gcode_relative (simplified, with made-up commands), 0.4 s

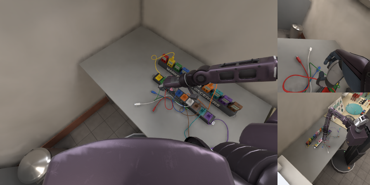R 384 -146 913, 1 4 -100, 30 95 4, 14, tips 14 21 90, 14 58 92, 5 37 63, -8 34 55, -18 33 50. Base. Head 0 63. Camera 114 -3 1432, 45 0 -89, 0 -100 0

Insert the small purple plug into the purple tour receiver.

G91 G1 X-58.6 Y-46.2 Z-11.2 A-0.5 B0.1 C18.6 S13.9
M100 (base) -0.1 -0.1 0.1
